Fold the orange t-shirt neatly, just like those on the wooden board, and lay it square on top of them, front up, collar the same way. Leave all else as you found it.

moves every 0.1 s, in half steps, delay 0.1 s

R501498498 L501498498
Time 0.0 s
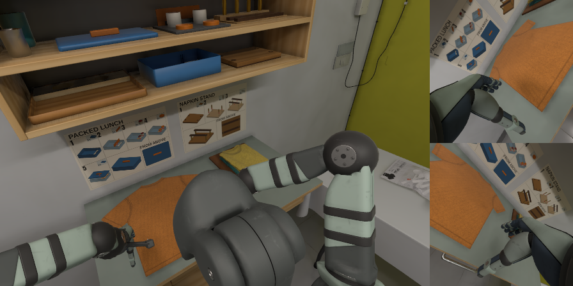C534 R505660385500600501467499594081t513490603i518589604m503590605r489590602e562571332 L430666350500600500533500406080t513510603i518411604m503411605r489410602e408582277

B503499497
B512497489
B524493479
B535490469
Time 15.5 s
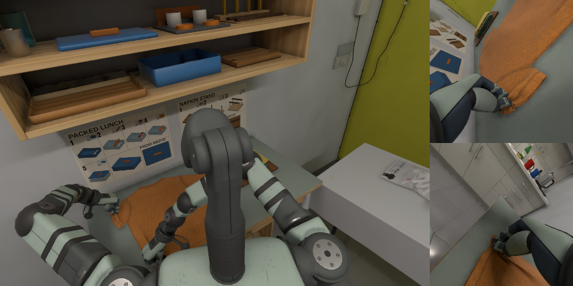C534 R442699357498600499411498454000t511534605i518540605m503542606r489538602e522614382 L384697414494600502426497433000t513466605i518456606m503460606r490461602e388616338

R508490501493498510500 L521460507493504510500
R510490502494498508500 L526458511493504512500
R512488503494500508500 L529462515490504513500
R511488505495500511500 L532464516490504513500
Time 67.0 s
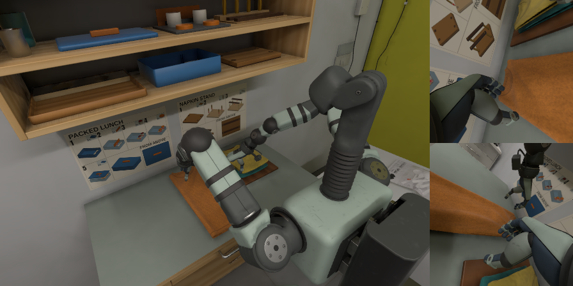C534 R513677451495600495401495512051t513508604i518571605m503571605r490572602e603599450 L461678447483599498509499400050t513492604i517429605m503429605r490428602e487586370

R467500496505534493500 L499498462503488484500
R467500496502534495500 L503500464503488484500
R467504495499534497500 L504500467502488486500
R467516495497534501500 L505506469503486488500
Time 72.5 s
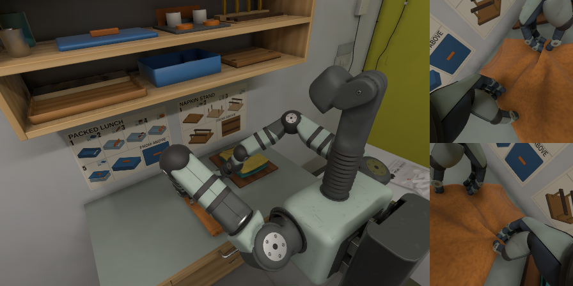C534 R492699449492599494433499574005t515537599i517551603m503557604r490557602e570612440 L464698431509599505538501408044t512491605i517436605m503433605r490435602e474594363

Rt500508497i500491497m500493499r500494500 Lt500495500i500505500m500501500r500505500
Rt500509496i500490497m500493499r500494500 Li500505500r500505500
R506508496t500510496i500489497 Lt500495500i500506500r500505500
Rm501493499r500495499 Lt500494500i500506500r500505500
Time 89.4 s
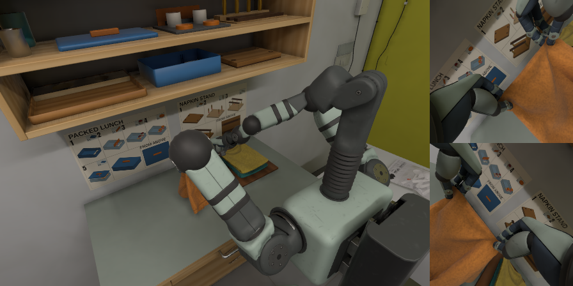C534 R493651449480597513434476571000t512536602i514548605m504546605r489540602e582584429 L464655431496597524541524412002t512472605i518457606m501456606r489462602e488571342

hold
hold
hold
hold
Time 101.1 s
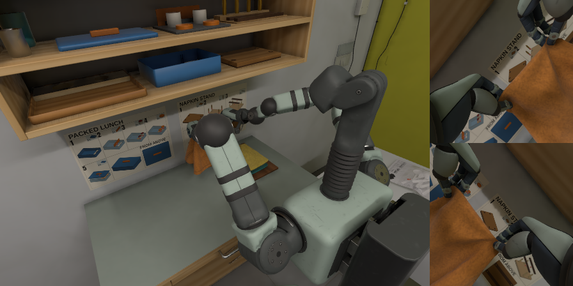C534 R505632483461583540442444559000t512536602i514548605m504546605r489540602e603583439 L475635465479583552534556425002t513471605i518456606m501456606r489462602e500572360

R522498549 L522498549
R522498549504500502500 L522500549504500502500
R523500547503500503500 L520500548505500502500
R521500546503500503500 L520500548
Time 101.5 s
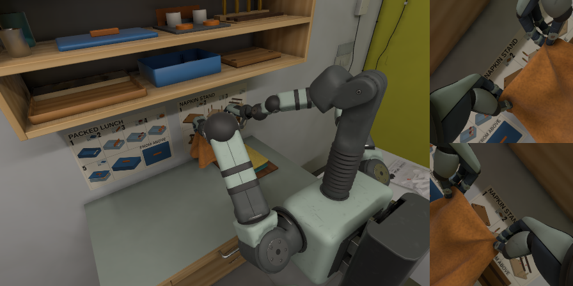C534 R510632495461581543443442558000t512536602i514548605m504546605r489540602e609587443 L480635476477581554533559426002t513471605i518456606m501456606r489462602e504576370

R521500546504500502500 L520498548503500503500
R521498546504500502500 L520498548505500504500
R521498546503500503500 L520498548505500502500
R521500546505500504500 L520500548504500502500
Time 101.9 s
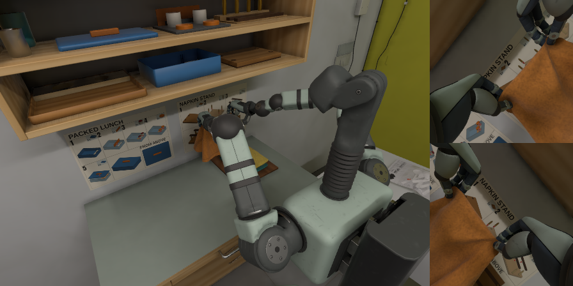C534 R514633506459580545444440556000t512536602i514548605m504546605r489540602e612590446 L484635488476579556531561428002t513471605i518456606m501456606r489462602e508582378

R520500548 L520500548504500502500
R519498546504500502500 L520498548505500502500
R519500546504500502500 L519498546e509550539
R519498541504500502500 L519500541503500503500e503552534
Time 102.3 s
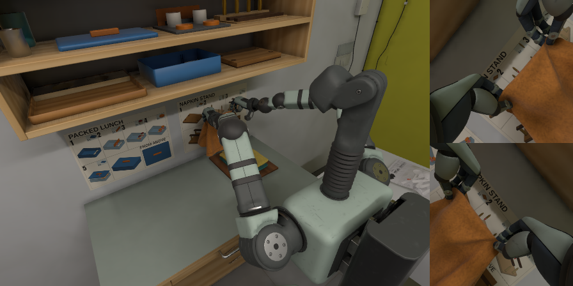C534 R519633517458578547445437555000t512536602i514548605m504546605r489540602e614594448 L489636500475577559531564429002t513471605i518456606m501456606r489462602e512591387

R516498538504500502500 L516498538503500503500e507554534
R514500532503500503500 L514498532504500502500e510552528
R512498527 L512498527504500502500e508552527
R510498522502500501500 L512498523504500502500e509550524
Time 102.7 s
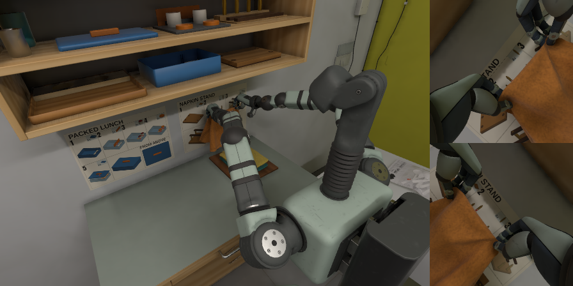C534 R523633527457576548446435553000t512536602i514548605m504546605r489540602e615598450 L493636509474576560530565430002t513471605i518456606m501456606r489462602e514601393

R510496517 L509498519e513548521
R508498512502500501500 L506498511e510540517
R505498509 L504498506502500501500
R503498503 L502498501
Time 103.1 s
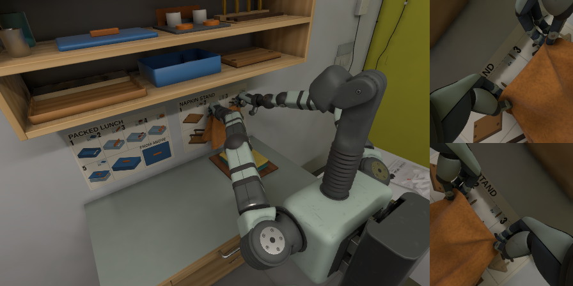C534 R525633532456575549446434553000t512536602i514548605m504546605r489540602e615600451 L495636515473575560530566431002t513471605i518456606m501456606r489462602e516609397

hold
L501498494502500501500
L499498493
hold
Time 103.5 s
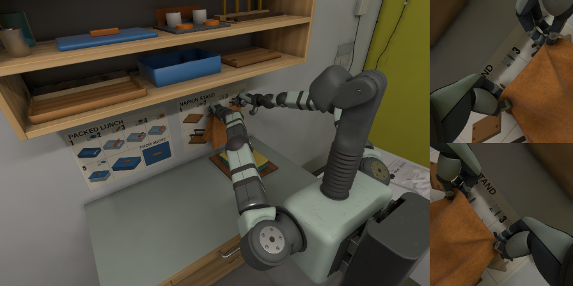C534 R526633533456575549446434553000t512536602i514548605m504546605r489540602e614600452 L495636516473574561529567432002t513471605i518456606m501456606r489462602e516611398

hold
hold
L499498493
R496496494 L498498490
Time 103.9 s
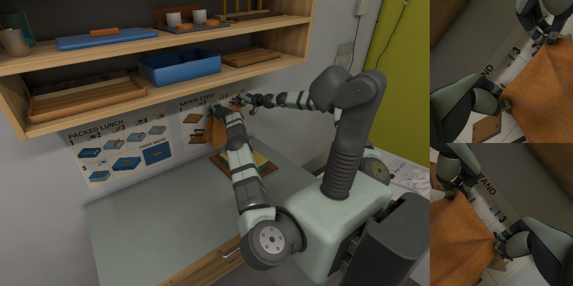C534 R526633533456575549446434553000t512536602i514548605m504546605r489540602e614600452 L495636516473574561529567432002t513471605i518456606m501456606r489462602e516611398

L499498488
hold
R500498496
L500498496
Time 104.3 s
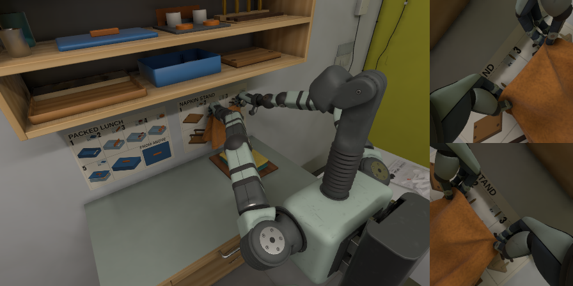C534 R525633532456575549446434553000t512536602i514548605m504546605r489540602e614600452 L495636515473574561529567432002t513471605i518456606m501456606r489462602e516609397

hold
hold
hold
hold
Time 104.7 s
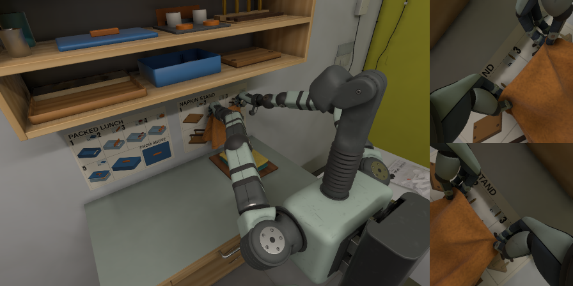C534 R525633532456575549446434553000t512536602i514548605m504546605r489540602e614600452 L495636515473574561529567432002t513471605i518456606m501456606r489462602e516609397

hold
hold
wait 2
R498500499 L498502495
R497504501 L497506497
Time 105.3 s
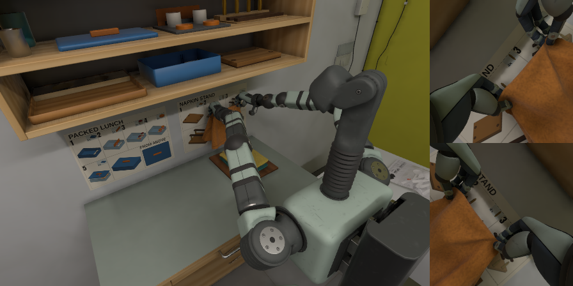C534 R525633532456575549446434553000t512536602i514548605m504546605r489540602e614600452 L495636515473574561529567432002t513471605i518456606m501456606r489462602e516609397

R494510504 L496512500
R492514508 L497514503
R492516509 L497516503
R494516508 L497518501
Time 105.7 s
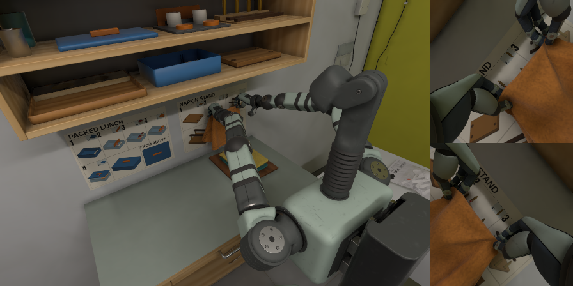C534 R524636534456575549446434553000t512536602i514548605m504546605r489540602e612602452 L494639516473574561529567432002t513471605i518456606m501456606r489462602e516613398

R497518503 L497520497
R497518501 L498518495
R498518499 L498518495
R498520499 L501518494
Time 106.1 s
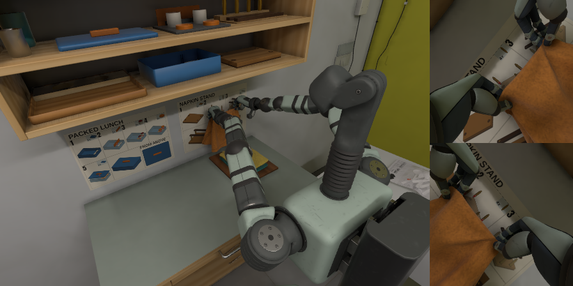C534 R523640536456575549446434553000t512536602i514548605m504546605r489540602e610605454 L493643517473574561529567432002t513471605i518456606m501456606r489462602e516617400

R499520497 L501520494
R499520497 L499520493
R499520497 L499520493
R499518497 L499516493
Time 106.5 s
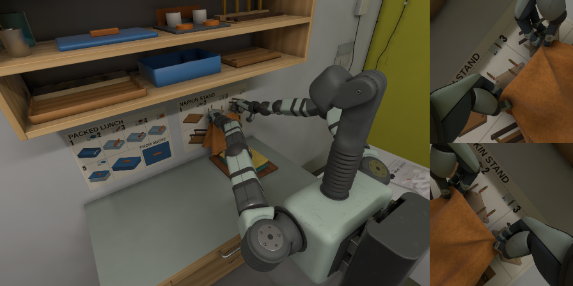C534 R523645537456575549446434553000t512536602i514548605m504546605r489540602e609607455 L493648517473574561529567432002t513471605i518456606m501456606r489462602e516619400

R500514496 L501512494
R500508496 L501508494
L501504494
hold
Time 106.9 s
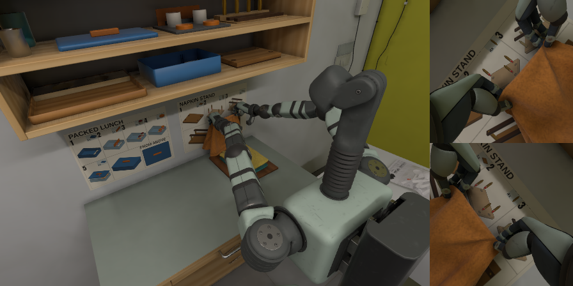C534 R523649537456575549446434553000t512536602i514548605m504546605r489540602e609609455 L493651517473574561529567432002t513471605i518456606m501456606r489462602e516621400

R500498496
hold
hold
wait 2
R503494493 L500494489
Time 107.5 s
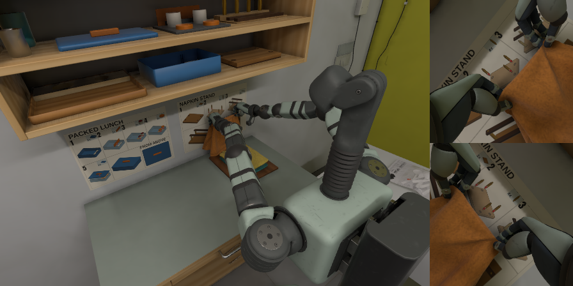C534 R523649537456575549446434553000t512536602i514548605m504546605r489540602e609609455 L493652518473574561529567432002t513471605i518456606m501456606r489462602e516621400

R505490489 L504490486
R507486484e513498501 L505486483
R509486480 L507486479499500497500
R513488475 L509488474
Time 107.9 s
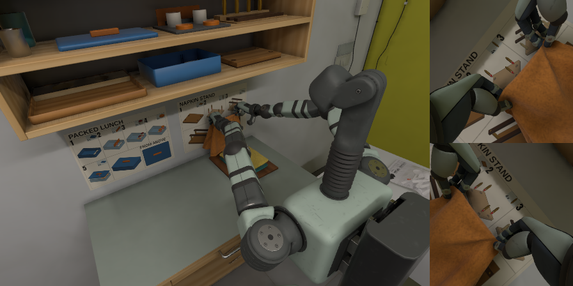C534 R524647535456575549446434553000t512536602i514548605m504546605r489540602e611608455 L494650516473574561529567432002t513471605i518456606m501456606r489462602e515617399

R515488471 L512492473
R516492468 L514496469e483474488
R519498467 L516500468e478480486
R519502467 L516500468
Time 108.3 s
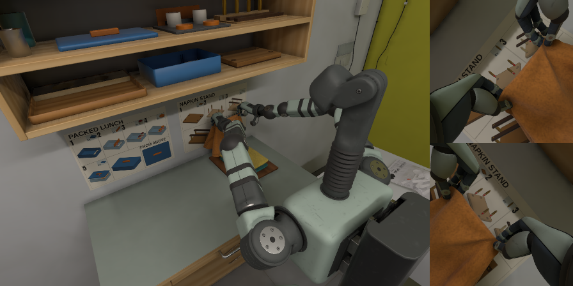C534 R527646529456575549446434553000t512536602i514548605m504546605r489540602e617604454 L498649510473575561530566431002t513471605i518456606m501456606r489462602e512608396

R519502467 L516502468
R519502467 L518502469
R521504468502500501500 L516504468
R518506469 L515506470
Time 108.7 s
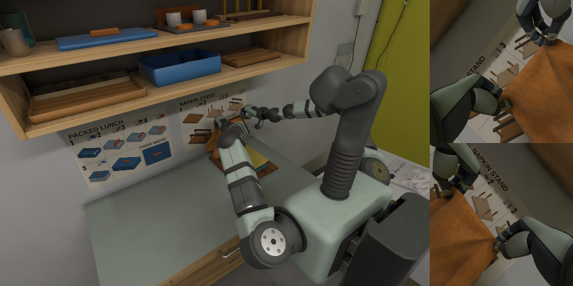C534 R531647522456575549446434552000t512536602i514548605m504546605r489540602e624603452 L502649504474575561529566431002t513471605i518456606m501456606r489462602e510603393

R516510468 L515510470502500501500
R518512469 L517510470
R518512469502500501500 L515510470
R517512470 L515512471
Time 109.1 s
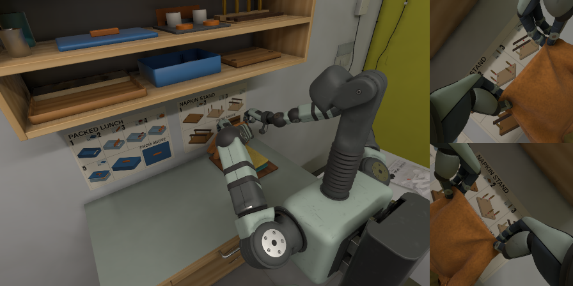C534 R536649516456574550447433552000t512536602i514548605m504546605r489540602e630602451 L505652498473574562529567432002t513471605i518456606m501456606r489462602e509599392

R515514470 L515512471502500501500
R517516470 L516514472
R516516472502500501500 L514514473502500501500
R516514474 L514514473
